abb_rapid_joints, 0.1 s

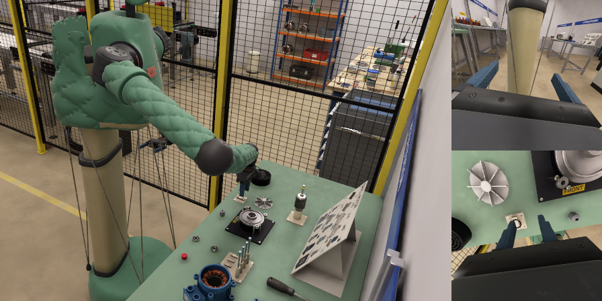R joints 72 34 -110 109 -116 67 -77, 604 -65 86, 0 0 -100, -34 -94 0, 46. L joints -53 50 -14 99 122 -89 29, -27 354 -4, -38 -92 4, -92 37 -10, 110. Torso joints 911. Base. Camera 657 -1449 1036, -10 88 -47, 99 15 7
T_ROB_R: MoveAbsJ [72.0,33.9,-110.5,109.0,-116.2,67.4,-76.9], vmax, fine, tool0;
T_ROB_R: g_MoveTo 45.5;
T_ROB_L: MoveAbsJ [-52.7,49.9,-13.9,98.5,121.9,-88.6,28.9], vmax, fine, tool0;
T_ROB_L: g_MoveTo 110.0;
Set_torso [910.5];
Set_base [0.0,0.0,0.0];

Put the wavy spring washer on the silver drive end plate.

T_ROB_R: MoveAbsJ [70.4,30.5,-110.2,108.1,-117.6,67.9,-74.0], vmax, fine, tool0;
T_ROB_L: MoveAbsJ [-52.8,49.9,-13.9,98.6,121.8,-88.5,28.9], vmax, fine, tool0;
Set_base [-0.1,-0.1,0.0];
